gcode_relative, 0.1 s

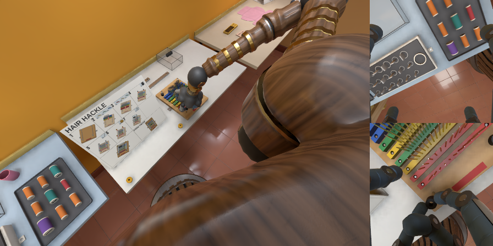R 483 -320 84, 22 1 -98, -94 -26 -21, 29, tips 0 -75 179, 16 4 180, 0 -26 114, -19 -4 180. L 413 621 336, 0 0 -100, 50 -87 0, 195, tips 0 110 179, 110 0 179, 0 -110 179, -110 0 179. Base. Camera 88 -35 767, 40 -27 -88, -56 -83 0

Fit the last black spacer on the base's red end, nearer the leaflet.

T1 G91 G1 X0.4 Y0.2 Z-0.7 A-0.5 B-0.2 C0.0 S29.8
